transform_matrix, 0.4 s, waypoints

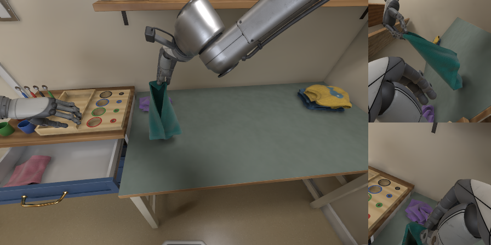R 579 81 1124, -2 35 -93, 98 17 5, 1, tips 18 47 131, 18 64 135, 7 64 135, -11 55 130. L 512 405 998, 36 -27 -89, -18 92 -35, 39, tips 14 -24 134, 25 -79 136, 7 -79 135, -12 -79 131. Base. Head 0 46. Camera 136 2 1391, 69 0 -72, 0 -100 0
right matrix: -0.178 0.984 -0.019 0.579 0.919 0.173 0.355 0.081 0.352 0.046 -0.935 1.124; gripper: 0.001; thumb: 0.018 0.047 0.131; index: 0.018 0.064 0.135; middle: 0.007 0.064 0.135; ring: -0.011 0.055 0.130
left matrix: -0.915 -0.185 0.360 0.512 -0.292 0.917 -0.272 0.405 -0.280 -0.354 -0.893 0.998; gripper: 0.039; thumb: 0.014 -0.024 0.134; index: 0.025 -0.079 0.136; middle: 0.007 -0.079 0.135; ring: -0.012 -0.079 0.131
base: 0.000 0.000 0.000
head: 0.001 0.801

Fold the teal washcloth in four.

right matrix: -0.223 0.975 -0.011 0.601 0.916 0.214 0.339 0.060 0.333 0.066 -0.941 1.087; gripper: 0.000; thumb: 0.021 0.075 0.116; index: 0.021 0.042 0.126; middle: 0.006 0.052 0.129
left matrix: -0.891 -0.285 0.353 0.508 -0.378 0.897 -0.230 0.376 -0.251 -0.338 -0.907 0.992; thumb: 0.014 -0.023 0.134; index: 0.025 -0.078 0.136; middle: 0.007 -0.078 0.135
